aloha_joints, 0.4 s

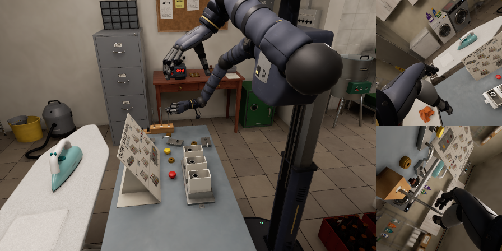R joints 24 64 -86 57 -109 -61 107, 494 -562 162, 90 -43 -9, 44 90 0, 21, tips 15 29 125, 24 65 125, 7 65 126, -10 40 66, -21 39 59. L joints 111 60 -73 126 85 -97 64, 442 218 611, 0 0 -100, -100 0 0, 96, tips 15 12 123, 21 -106 124, 4 -106 125, -13 -107 122, -28 -104 102. Torso joints 934. Base. Camera 514 927 807, -9 -88 -46, -99 11 -2
[1.940, 1.047, -1.275, 2.191, 1.492, -1.695, 1.118, 1.00, 0.015, 0.012, 0.123, 0.021, -0.106, 0.124, 0.004, -0.106, 0.125, -0.013, -0.107, 0.122, -0.028, -0.104, 0.102, 0.417, 1.119, -1.505, 0.994, -1.896, -1.073, 1.871, 0.22, 0.015, 0.029, 0.125, 0.024, 0.065, 0.125, 0.007, 0.065, 0.126, -0.010, 0.040, 0.066, -0.021, 0.039, 0.059, 0.934, 0.000, 0.000, 0.000]

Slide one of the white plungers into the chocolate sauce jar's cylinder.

[1.940, 1.048, -1.275, 2.191, 1.492, -1.695, 1.118, 1.00, 0.015, 0.012, 0.123, 0.021, -0.106, 0.124, 0.004, -0.106, 0.125, -0.013, -0.107, 0.122, -0.028, -0.104, 0.102, 0.414, 1.121, -1.505, 0.997, -1.895, -1.069, 1.866, 0.22, 0.015, 0.029, 0.124, 0.024, 0.065, 0.125, 0.007, 0.065, 0.125, -0.010, 0.040, 0.067, -0.021, 0.039, 0.060, 0.934, 0.000, 0.000, 0.000]
